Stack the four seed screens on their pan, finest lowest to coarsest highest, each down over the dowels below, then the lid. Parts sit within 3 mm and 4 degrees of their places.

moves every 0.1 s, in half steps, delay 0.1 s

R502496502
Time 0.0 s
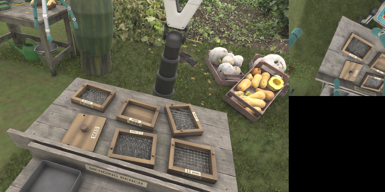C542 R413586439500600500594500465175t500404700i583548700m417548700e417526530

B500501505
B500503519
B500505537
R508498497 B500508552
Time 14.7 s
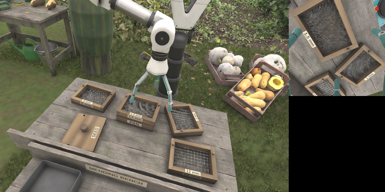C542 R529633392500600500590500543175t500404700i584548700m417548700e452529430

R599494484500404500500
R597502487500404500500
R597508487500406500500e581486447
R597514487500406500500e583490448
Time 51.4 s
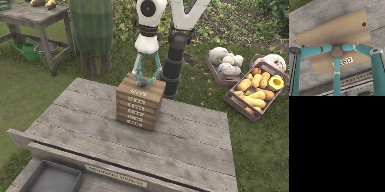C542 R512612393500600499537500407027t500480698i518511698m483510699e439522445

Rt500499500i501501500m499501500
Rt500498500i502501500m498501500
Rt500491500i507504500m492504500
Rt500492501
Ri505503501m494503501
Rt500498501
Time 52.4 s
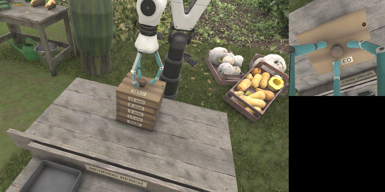C542 R512611393500600499537499407066t500460699i534520699m466520700e439522446

R489430508t500483500i516509500m484509500
R472418515t500483500i516509500m484509500
R451420522t500483500i516509500m484509500
R430430529t500483500i515509500m485509500e458488578
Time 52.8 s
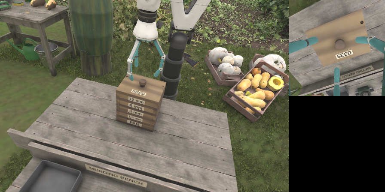C542 R508598395500600499537499407112t500437700i554531700m446531700e435518451

R416448533t500483500i515509500m485509500e453500588
R411464536t500483500i515509500m485509500e456508592
R422478533t500483500i515509500m485509500
R443488523t500483500i515508500m485508500
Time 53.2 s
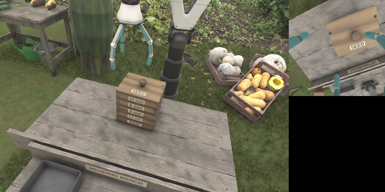C542 R492591401500600499537499407158t500415700i574543700m426543700e428518467

R468494513
R487498506
Rm499501500
hold
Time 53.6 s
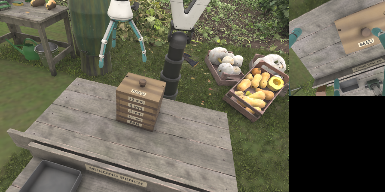C542 R488590402500600499537499407175t500403700i584548700m416548700e426519471

hold
hold
hold
hold
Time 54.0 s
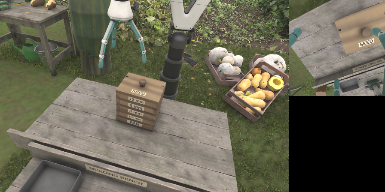C542 R488590403500600499537500407175t500403700i584548700m416549700e426519470

hold
hold
hold
hold
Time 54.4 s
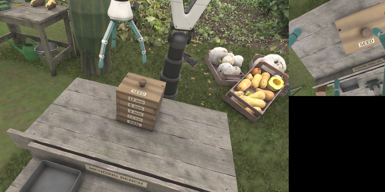C542 R488590403500600499537500407175t500403700i584548700m416549700e426519470

done
